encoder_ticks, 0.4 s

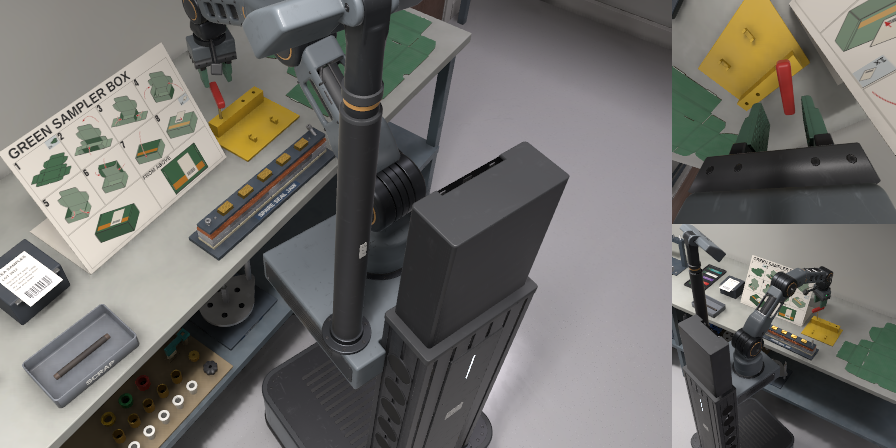R joints -4 42 73 0 66 16, 613 43 169, -1 -1 -100, 20 98 -1, 42. Torso joints 490. Base. Camera -544 569 1168, 50 -38 -77, -59 -81 2
1997,2523,2875,2044,2800,2230,42,490,0,0,2048

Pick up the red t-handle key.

1998,2529,2870,2046,2796,2253,42,490,0,0,2048
